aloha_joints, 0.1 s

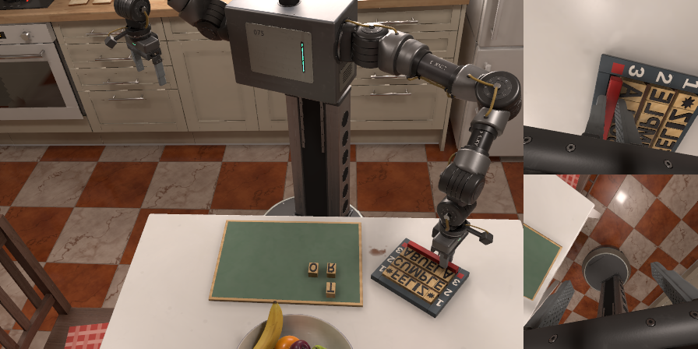R joints 156 42 -125 130 -71 44 -170, 371 -300 1192, 0 0 -100, -34 -94 0, 110. L joints 89 77 -120 92 -59 -1 -1, 380 600 798, -1 0 -100, 97 -26 -1, 15. Torso joints 736. Camera 1389 721 1999, -62 -42 -66, -48 87 -10
[1.554, 1.343, -2.093, 1.600, -1.038, -0.018, -0.010, 0.13, 2.730, 0.732, -2.189, 2.263, -1.246, 0.770, -2.970, 1.00, 0.736]

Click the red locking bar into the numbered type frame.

[1.554, 1.344, -2.090, 1.608, -1.034, -0.033, -0.004, 0.09, 2.730, 0.732, -2.189, 2.263, -1.246, 0.770, -2.970, 1.00, 0.736]
